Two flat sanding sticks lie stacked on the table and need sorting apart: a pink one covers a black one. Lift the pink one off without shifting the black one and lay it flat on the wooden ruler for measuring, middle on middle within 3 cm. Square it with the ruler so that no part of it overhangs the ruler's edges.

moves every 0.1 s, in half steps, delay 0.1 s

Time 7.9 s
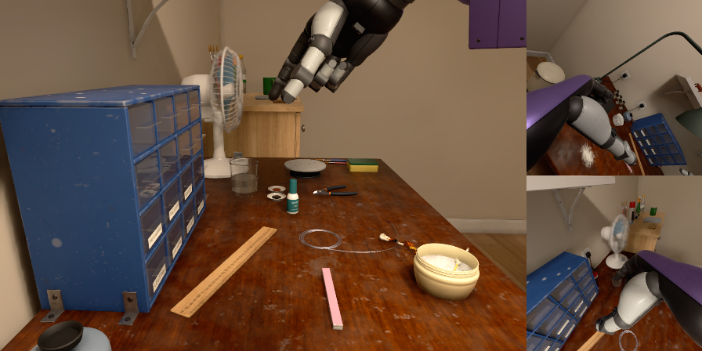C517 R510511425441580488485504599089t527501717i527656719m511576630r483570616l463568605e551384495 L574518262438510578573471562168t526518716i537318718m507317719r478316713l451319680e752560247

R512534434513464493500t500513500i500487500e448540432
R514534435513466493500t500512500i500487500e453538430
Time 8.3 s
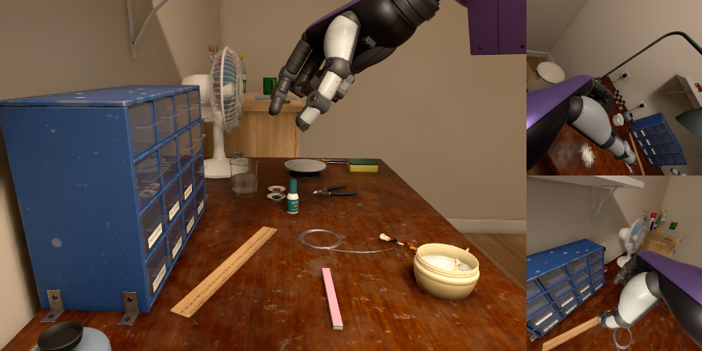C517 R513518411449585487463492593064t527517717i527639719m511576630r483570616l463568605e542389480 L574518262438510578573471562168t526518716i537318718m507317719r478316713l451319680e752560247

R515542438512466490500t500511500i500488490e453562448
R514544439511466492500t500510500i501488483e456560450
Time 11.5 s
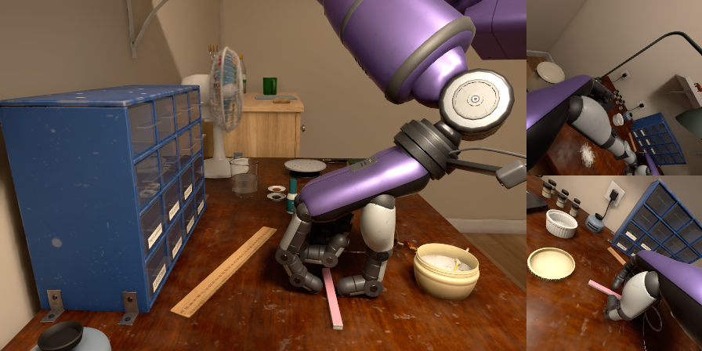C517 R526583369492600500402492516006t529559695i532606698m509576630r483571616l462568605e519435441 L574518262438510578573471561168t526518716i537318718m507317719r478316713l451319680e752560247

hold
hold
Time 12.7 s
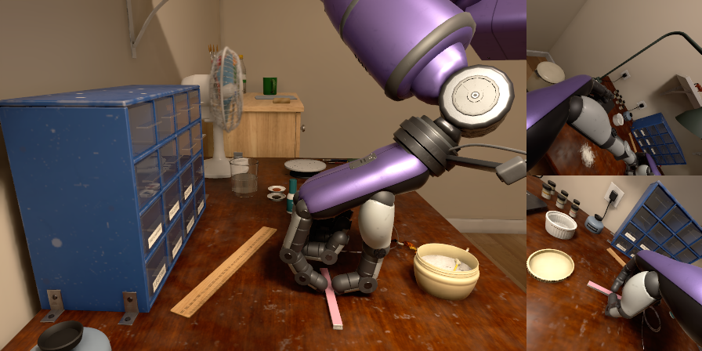C517 R525582369491600501402491516000t529565696i532596699m511576629r483571616l462568605e519434442 L574518262438510578573471561168t526518716i537318718m507317719r478316713l451319680e752560247

Rm500500495r500500495l501501496
Rt501503499i501496498m500500494r500500495l501501495
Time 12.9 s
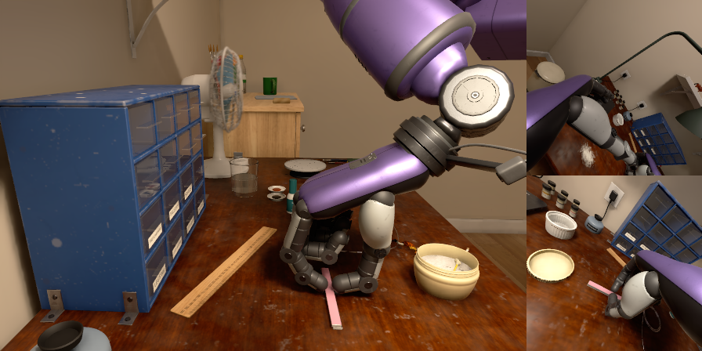C517 R525582369491600501402491516000t529564696i532596699m511576628r483571615l463569604e519434442 L574518262438510578573471561168t526518716i537318718m507317719r478316713l451319680e752560247

Ri500497499m500500495r500500495l501501496
Rm500500495r500501496l500501496
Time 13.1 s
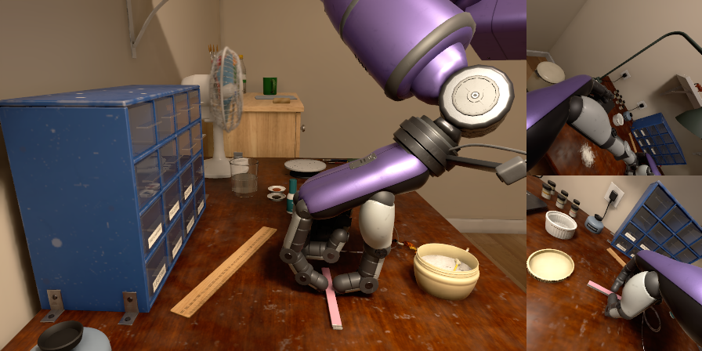C517 R525582369491600501402491516000t529564696i532595698m511576624r483570611l463569600e519434442 L574518262438510578573471561168t526518716i537318718m507317719r478316713l451319680e752560247

R504494502m500501496r499501496l500501497
R504488502
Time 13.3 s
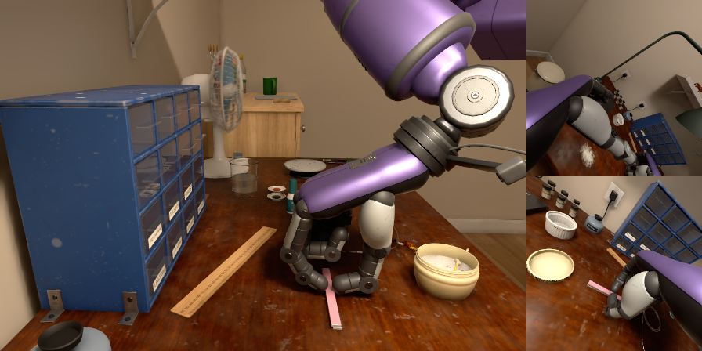C517 R525582369491600501402491516000t529564696i531595699m511576621r483571608l463570598e519434442 L574518262438510578573471561168t526518716i537318718m507317719r478316713l451319680e752560247

R502480501
R502476501
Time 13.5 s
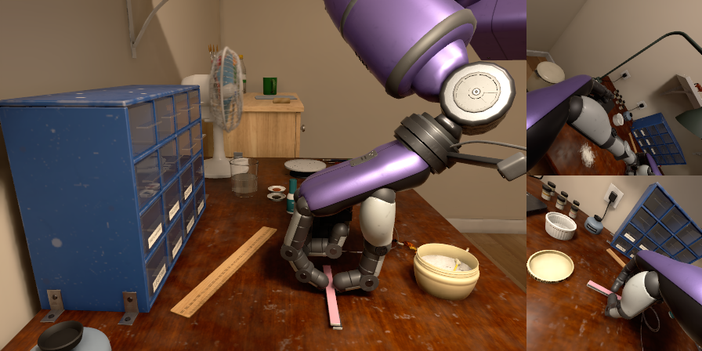C517 R525580369491600500402491516000t529564696i531595699m511577620r482571607l462570597e520433442 L574518262438510578573471561168t526518716i537318718m507317719r478316713l451319680e752560247

R502474501
R502472501
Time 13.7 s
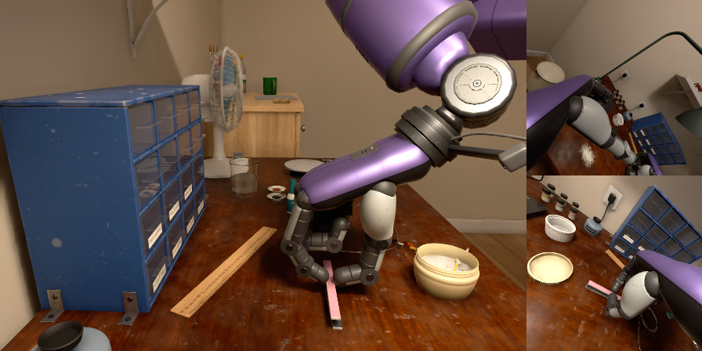C517 R526578369491600500402491516000t529564696i531595699m511577620r482571607l462570597e520432443 L574518262438510578573471561168t526518716i537318718m507317719r478316713l451319680e752560247

R502480501
hold
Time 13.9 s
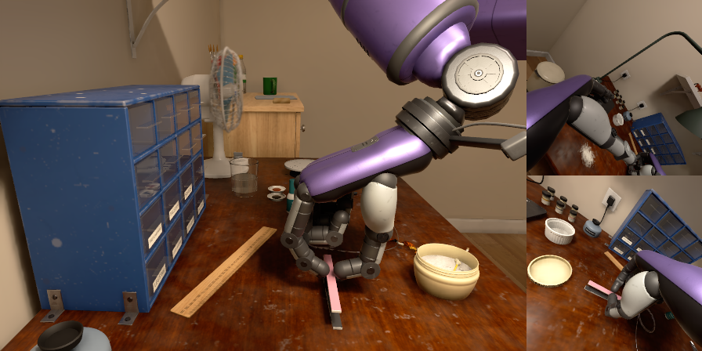C517 R526575369491600500402491516000t529564696i531596699m511577620r482571607l462570597e520429444 L574518262438510578573471561168t526518716i537318718m507317719r478316713l451319680e752560247

hold
hold
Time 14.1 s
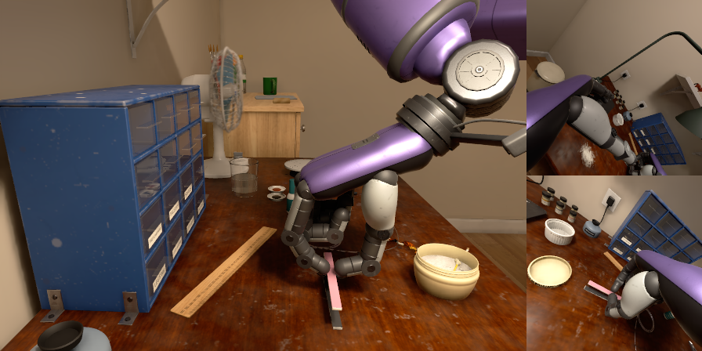C517 R526575369491600500402491517000t529564696i531596699m511577620r482571607l462570597e521429444 L574518262438510578573471561168t526518716i537318718m507317719r478316713l451319680e752560247

hold
hold
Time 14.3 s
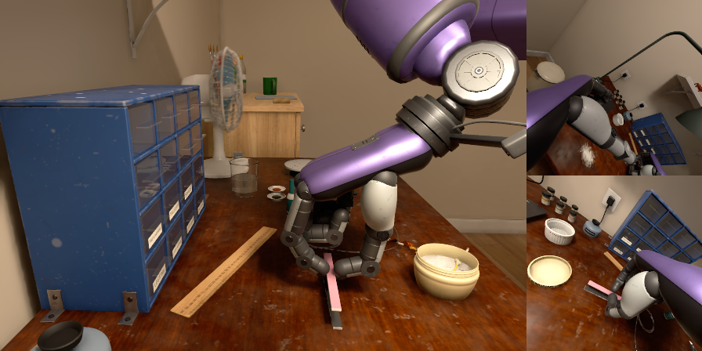C517 R526575369491600501402491516000t529564696i531596699m511577620r482571607l462570597e521429444 L574518262438510578573471561168t526518716i537318718m507317719r478316713l451319680e752560247

hold
R503498504
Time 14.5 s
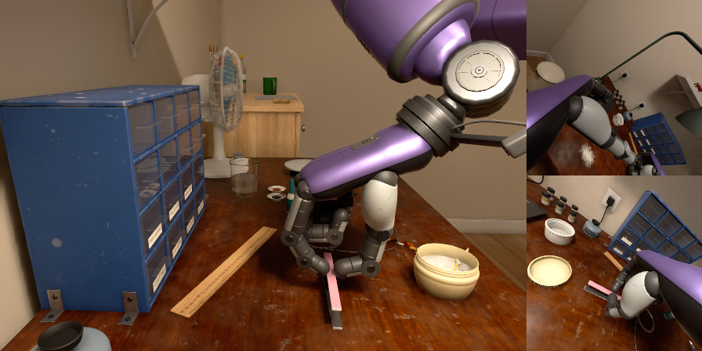C517 R526575369491600501402491516000t529564696i531596699m511577620r482571607l462570597e521429444 L574518262438510578573471561168t526518716i537318718m507317719r478316713l451319680e752560247

hold
hold
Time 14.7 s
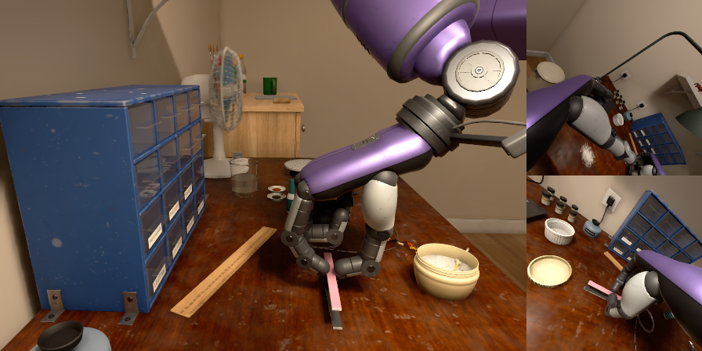C517 R526575369491600501402491516000t529564696i531596699m511577620r482571607l462570597e521429444 L574518262438510578573471561168t526518716i537318718m507317719r478316713l451319680e752560247

R502498501
hold
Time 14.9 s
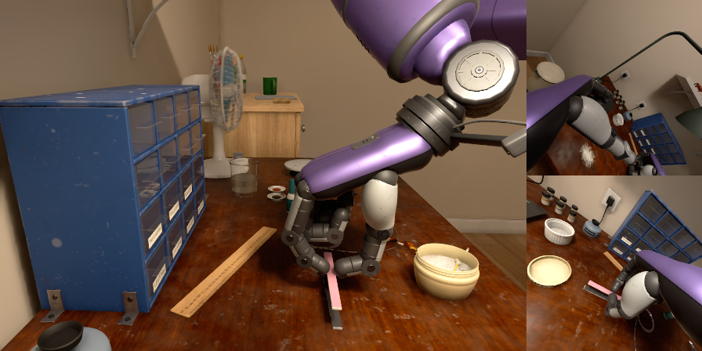C517 R526575369491600500402491516000t529564696i531596699m511577620r482571607l462570597e521429444 L574518262438510578573471561168t526518716i537318718m507317719r478316713l451319680e752560247

R494496508500504500500e496514503
R477496517500510500500
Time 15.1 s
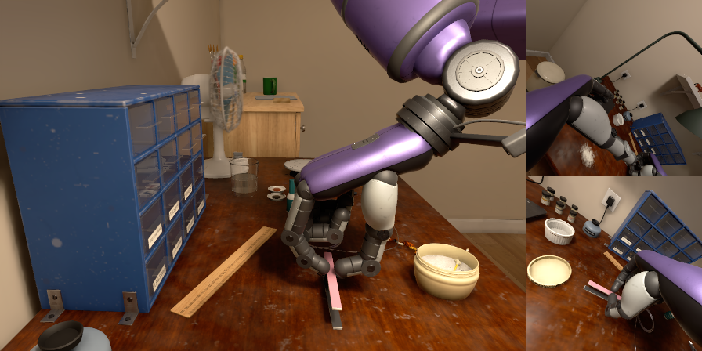C517 R526574369491600501402491517000t529564696i531595699m511577620r482571607l462570597e521429444 L574518262438510578573471561168t526518716i537318718m507317719r478316713l451319680e752560247

R457496530500514500500t500503499r500501499l501500499
R438494540500520500500
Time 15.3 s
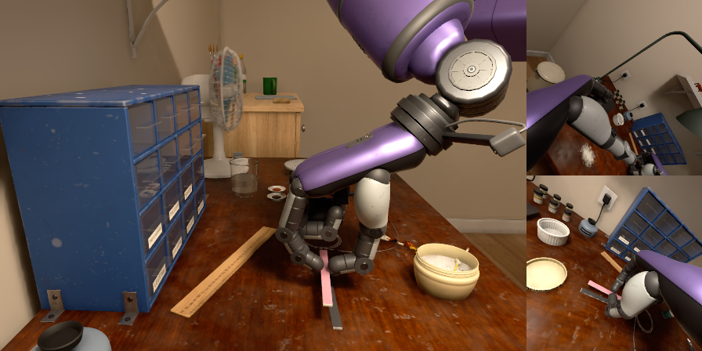C517 R522574371491600501403491521000t529564696i531595699m511577620r482571607l462570597e520430446 L574519262438510578573471561168t526518716i537318718m507317719r478316713l451319680e752560247

R432494548500524500500e492512541
R427496550500526500500e492518541
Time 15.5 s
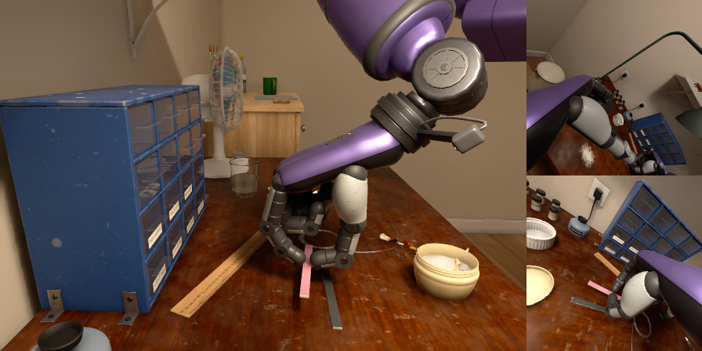C517 R515574376492600502405492529000t529564696i531595699m511577620r483572606l462571596e520429451 L574518262438510578573471561168t526518716i537318718m507317719r478316713l451319680e752560247

R426500551499526502500e494516533
R427504550501524503500e494518524
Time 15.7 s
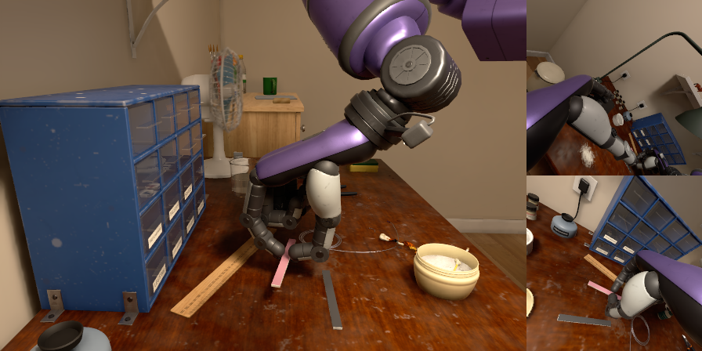C517 R507574381493600502408493538000t529564696i531595699m511577620r483572606l462571596e519430458 L574518262438510578573471561168t526518716i537318718m507317719r478316713l451319680e752560247

R429506549501522503500e495520513
R429514549503520504500e494524503
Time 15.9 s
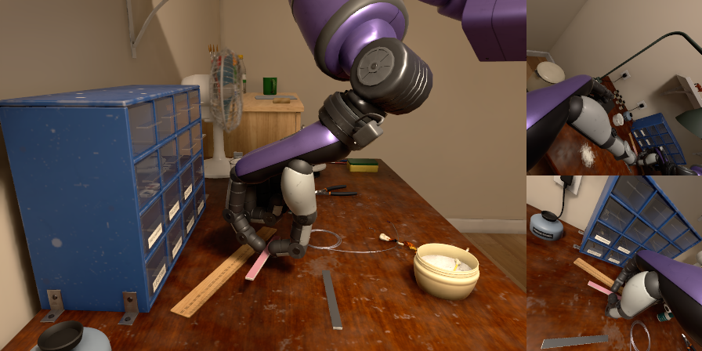C517 R499574386493600502411493546000t529564696i531595699m511577620r483572606l462571596e519431464 L574518262438510578573471561168t526518716i537318718m507317719r478316713l451319680e752560247

R440520541503514504500e493526496
R463526528
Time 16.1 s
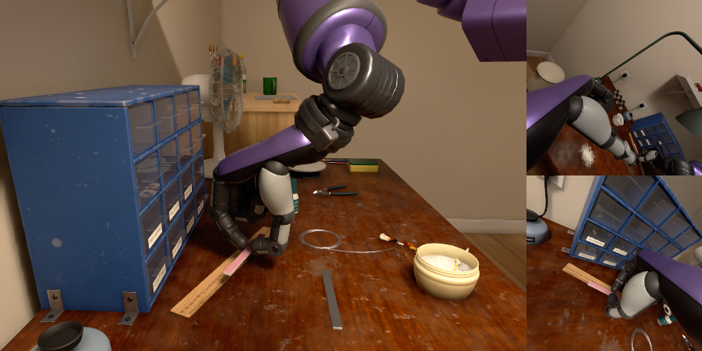C517 R492576391494600504415493552000t529564696i531595699m511577620r483572606l462571596e519432467 L574518262438510578573471562168t526518716i537318718m507317719r478316713l451319680e752560247

R484524514500502504500
R497516505
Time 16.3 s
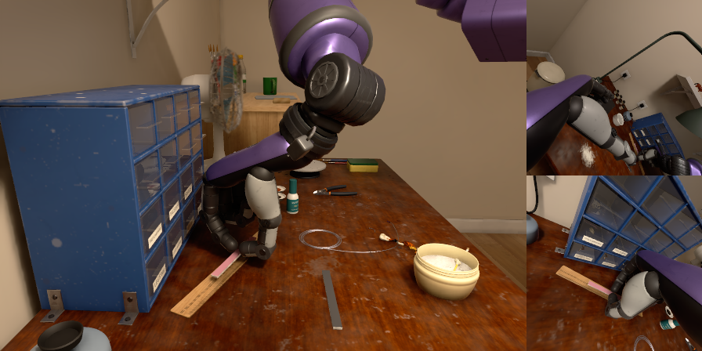C517 R488580394494600504415493553000t529564696i531595699m511577620r483572606l462571596e518434469 L574518262438510578573471561168t526518716i537318718m507317719r478316713l451319680e752560247

R502510501
R504506500
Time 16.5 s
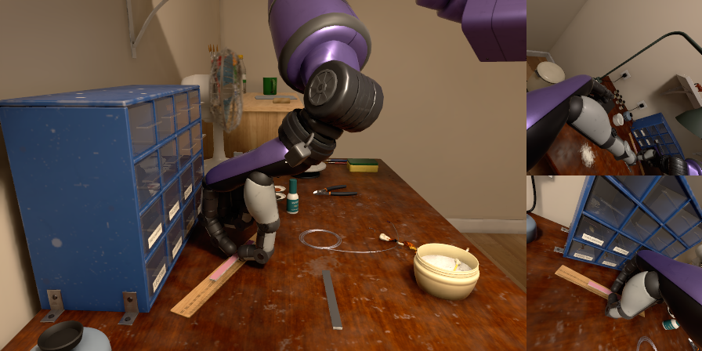C517 R488581394493600504416492553000t529564696i531595699m511577620r483572606l462571596e518435469 L574518262438510578573471562168t526518716i537318718m507317719r478316713l451319680e752560247

hold
R502500501
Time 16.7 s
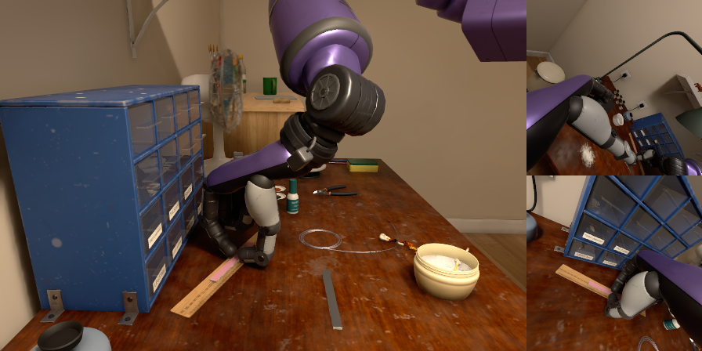C517 R488582394493600504416492553000t529564696i531595699m511577620r483572606l462571596e518436468 L574518262438510578573471561168t526518716i537318718m507317719r478316713l451319680e752560247

hold
hold
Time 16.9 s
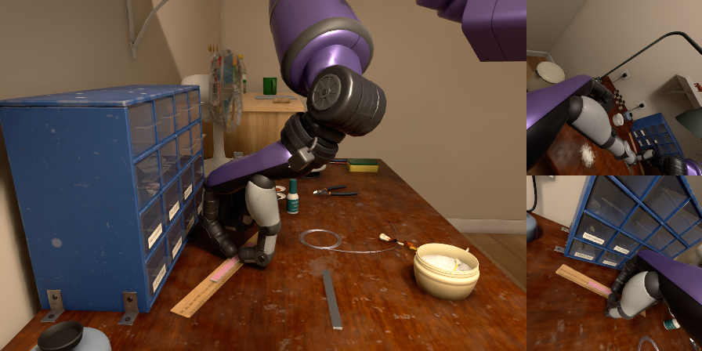C517 R488582394492600504416491553000t529564696i531595699m511577620r483572606l462571596e518436467 L574518262438510578573471561168t526518716i537318718m507317719r478316713l451319680e752560247

Rt500503499
R501498503t500501500i500499500
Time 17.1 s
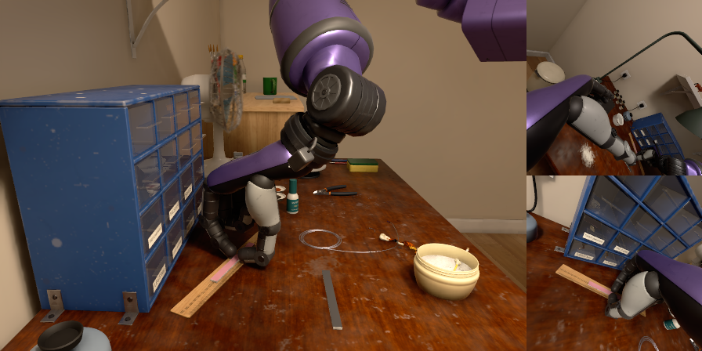C517 R488582394492600504416491553000t529564696i531595699m511577620r483572606l462571596e518436467 L574518262438510578573471561168t526518716i537318718m507317719r478316713l451319680e752560247

Rt500499500i500501500l500500501
Rt500498500i500502500l500500501
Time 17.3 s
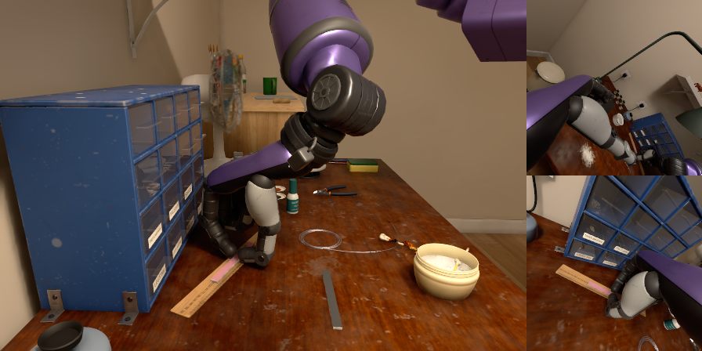C517 R488582394492600504416491553000t529564696i531595699m511577620r483572606l462571596e518436467 L574518262438510578573471561168t526518716i537318718m507317719r478316713l451319680e752560247

Rt500496500i499504500l501500500
Rt500495500i499505500l501500499
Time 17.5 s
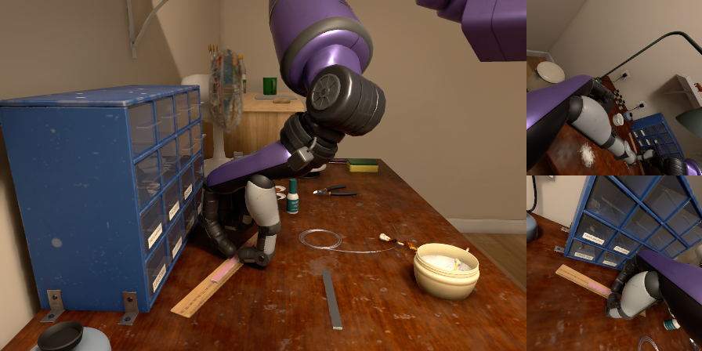C517 R488582394492600504416492553000t529564696i532596698m511577620r483572606l462571596e518436467 L574518262438510578573471561168t526518716i537318718m507317719r478316713l451319680e752560247

Rt500489502i498511500m500500504r500500503l501499503
R502496501t501491500r500498505l501498505
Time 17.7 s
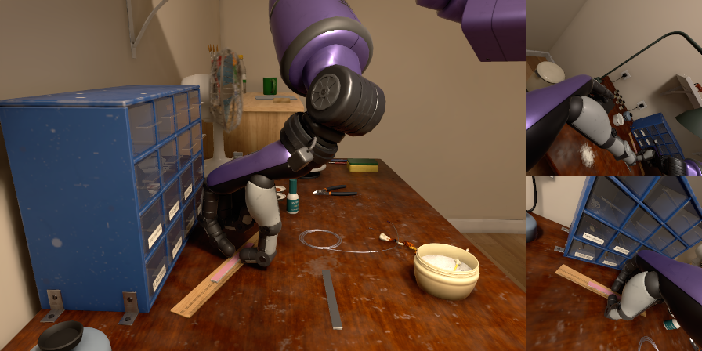C517 R488582394492600504416492553002t529560696i531600699m511577620r483572606l462571596e518436467 L574518262438510578573471561168t526518716i537318718m507317719r478316713l451319680e752560247

R502492501t501492500m500500504r500497506l501497505
R504486502m500500504r500499505l501499504
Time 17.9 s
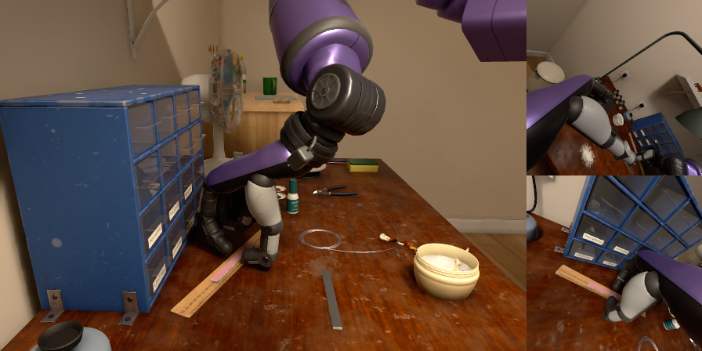C517 R488581394492600504416492553012t529553697i530607699m511577623r483571610l463569600e518436468 L574518262438510578573471561168t526518716i537318718m507317719r478316713l451319680e752560247

R507476499t500503499i500500499m500500504r500500504l501500503
R514468496501500503500m500500504
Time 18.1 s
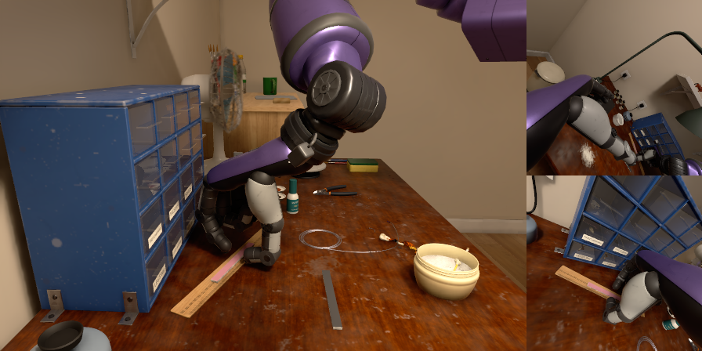C517 R488580394492600504416492553015t530551696i530608699m511577625r483570613l463568602e518435468 L574518262438510578573471561168t526518716i537318718m507317719r478316713l451319680e752560247

R519458494504496509500t500505500m499500504r500501502e500492470
R520450492507490517500l500500501
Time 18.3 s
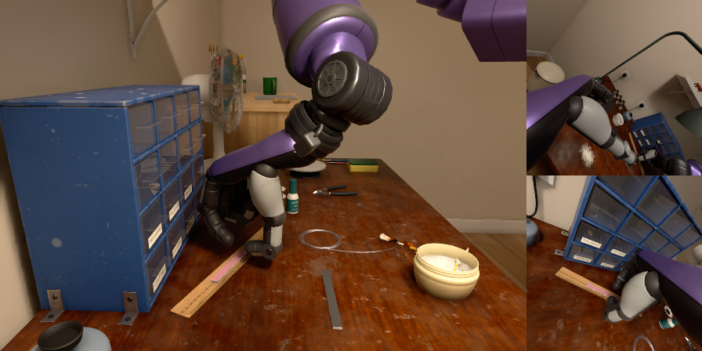C517 R490576393491600504416490553011t530555695i530608698m511576627r483570615l463568604e519433468 L574518262438510578573471561168t526518716i537318718m507317719r478316713l451319680e752560247

R525438491509486525500
R532432490509484530500m500500501
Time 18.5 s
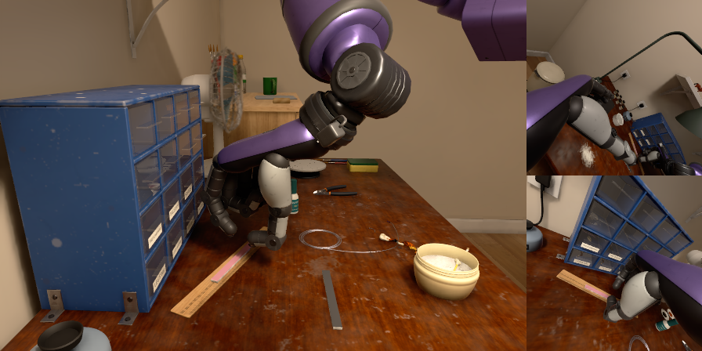C517 R491570392483598505414483549010t530556696i530609698m511576629r483570615l463568604e519431467 L574518262438510578573471561168t526518716i537318718m507317719r478316713l451319680e752560247

R536430487511484531500e511476415
R536432487514486530500e511480411
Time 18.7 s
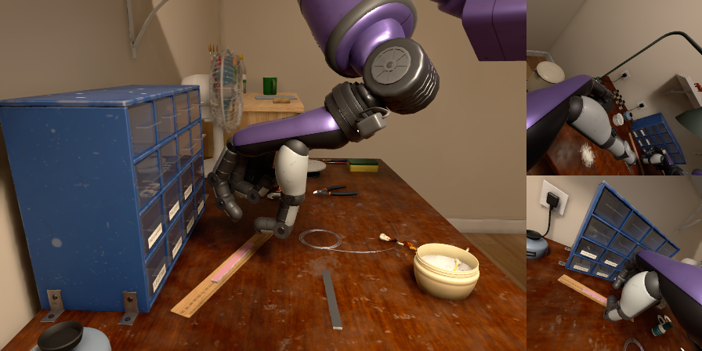C517 R494562391471596507414471542009t530557696i530609698m511576629r483571615l463568604e520426462 L574518262438510578573471561168t526518716i537318718m507317719r478316713l451319680e752560247

R537436486514486530500e513486403
R540438485512486529500i501499500e513490410
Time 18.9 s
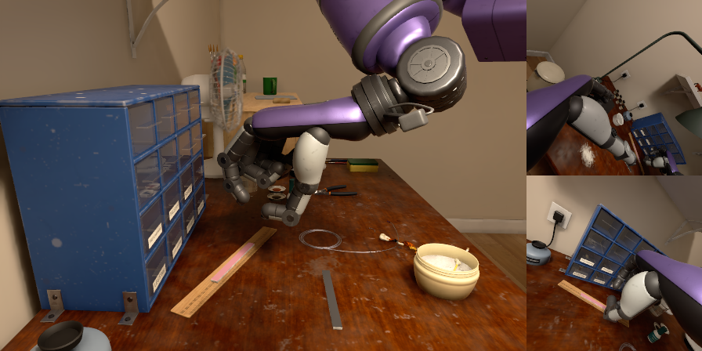C517 R497555390461591509416460536009t530557696i530609698m511576630r483571615l463568604e522423455 L574519262438510578573471561168t526518716i537318718m507317719r478316713l451319680e752560247

R535448489509488525500e504514432
R524464492509492518500e495532459
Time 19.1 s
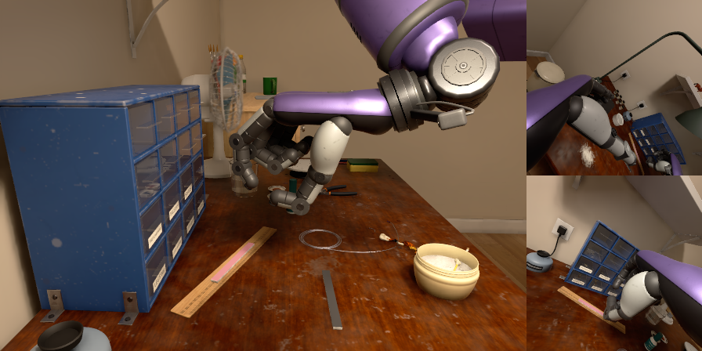C517 R501548388451586509419450530009t530557696i531608698m511576630r483571615l463568604e523421447 L574518262439510578573471561168t526518716i537318718m507317719r478316713l451319680e752560247

R511484497504498509500e494526477
Ri499500500e497516485
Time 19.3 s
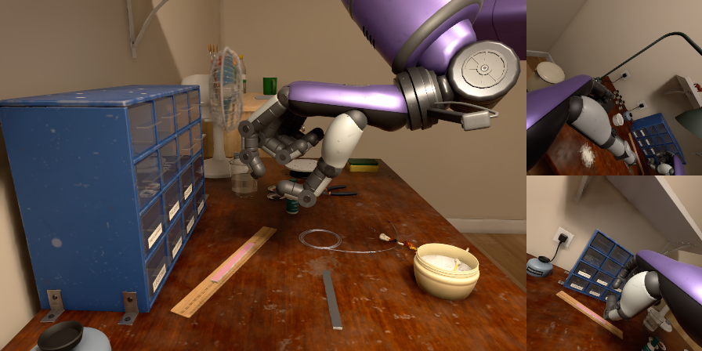C517 R502544387445583510421445526009t530557696i531608698m511576630r483571615l463568604e523423443 L574518262438510578573471561168t526518716i537318718m507317719r478316713l451319680e752560247

hold
hold
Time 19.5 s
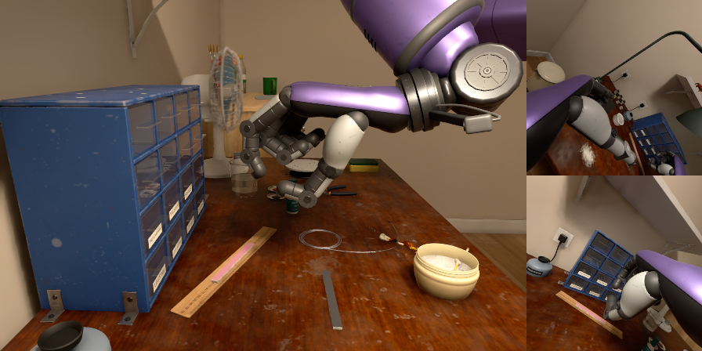C517 R502545387445583510421444527009t530557696i531608698m511576630r483571615l463568604e522424443 L574519262438510578573471561168t526518716i537318718m507317719r478316713l451319680e752560247

hold
hold
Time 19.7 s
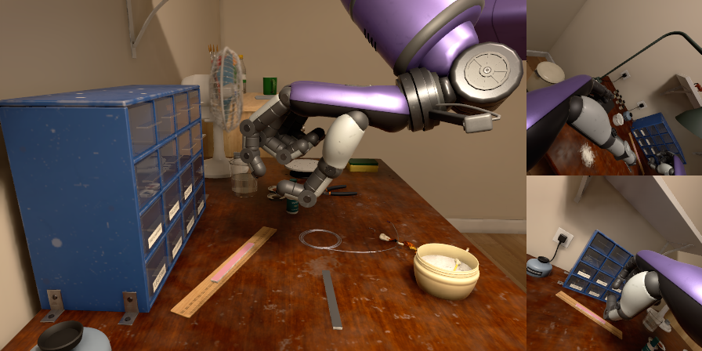C517 R502545387445583510421445527009t530557696i530608698m511576630r483571615l463568604e522424442 L574518262438510578573471561168t526518716i537318718m507317719r478316713l451319680e752560247

hold
R502500501
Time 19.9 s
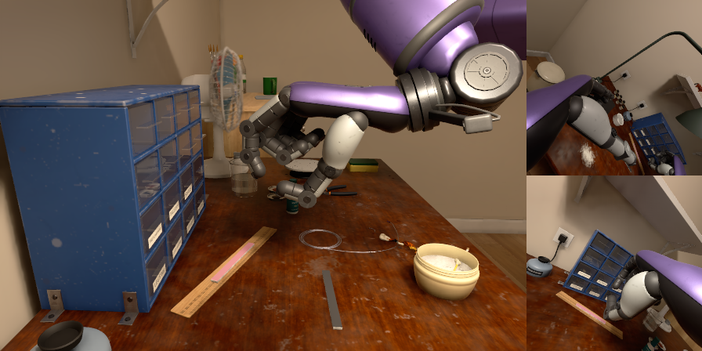C517 R502545387445583510421445527009t530557696i530608698m511576630r483571615l463568604e522424443 L574519262438510578573471561168t526518716i537318718m507317719r478316713l451319680e752560247

R502500501
hold
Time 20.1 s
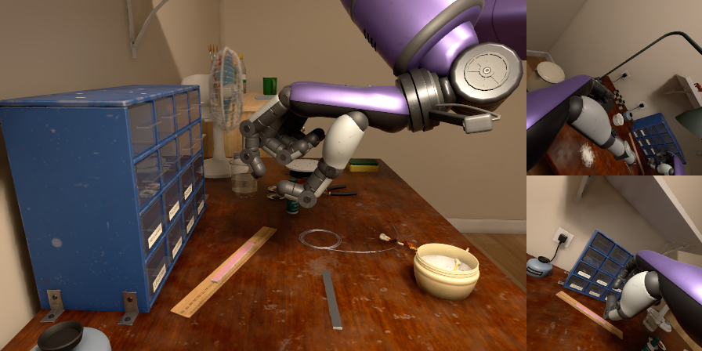C517 R502545387445583510421445527009t530557696i530608698m511576630r483571615l463568604e522424442 L574518262438510578573471561168t526518716i537318718m507317719r478316713l451319680e752560247

hold
hold
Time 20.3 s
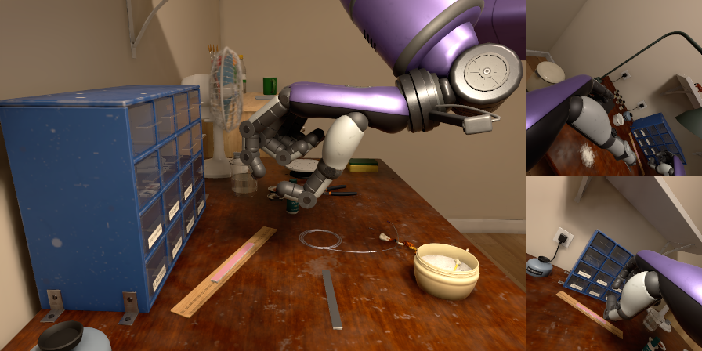C517 R502545387445583510421445527009t530557696i530608698m511576630r483571615l463568604e522424442 L574518262438510578573471561168t526518716i537318718m507317719r478316713l451319680e752560247

hold
hold
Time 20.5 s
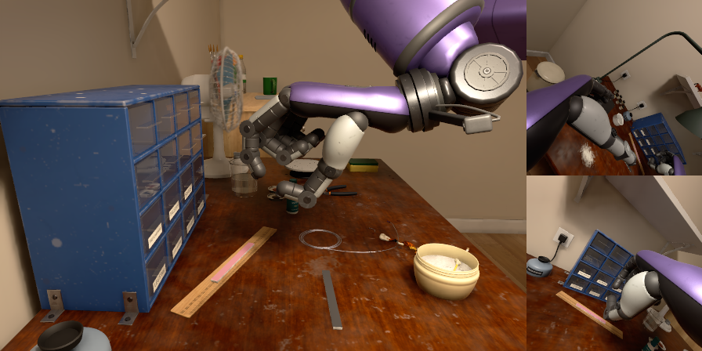C517 R502545387445583510421445527009t530557696i530608698m511576630r483571615l463568604e522424442 L574518262438510578573471561168t526518716i537318718m507317719r478316713l451319680e752560247

hold
hold
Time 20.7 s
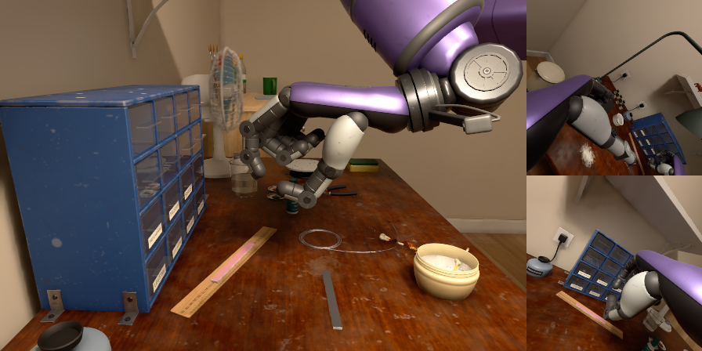C517 R502545387445583510421445527009t530557696i530608698m511576630r483571615l463568604e522424442 L574518262438510578573471561168t526518716i537318718m507317719r478316713l451319680e752560247

Rm499500500
hold
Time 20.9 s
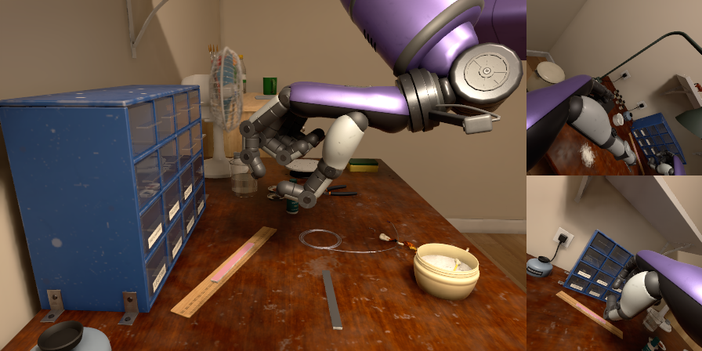C517 R502545387445583510421445527009t530557696i530608698m511576630r483571615l463568604e522424442 L574518262438510578573471561168t526518716i537318718m507317719r478316713l451319680e752560247

hold
Ri501500500
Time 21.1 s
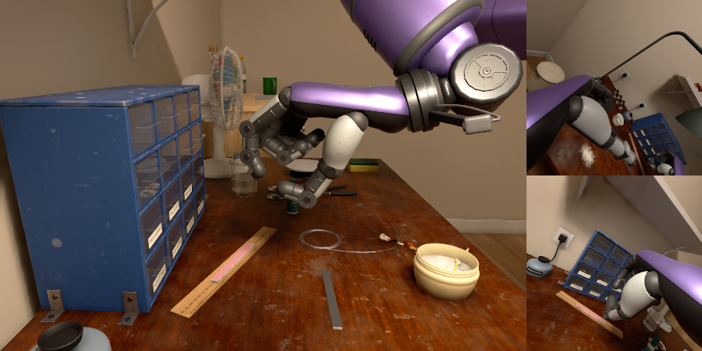C517 R502545387445583510421445527009t530557696i530608698m510576630r483571615l463568604e522424442 L574518262438510578573471561168t526518716i537318718m507317719r478316713l451319680e752560247

hold
hold
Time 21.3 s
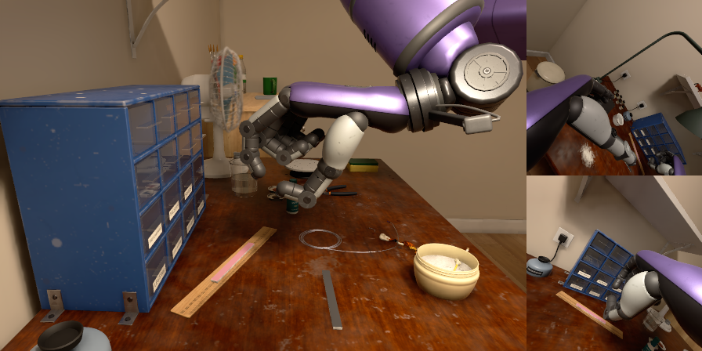C517 R502545387445583510421445527009t530557696i531608698m510576630r483571615l463568604e522424442 L574518262438510578573471561168t526518716i537318718m507317719r478316713l451319680e752560247

hold
hold
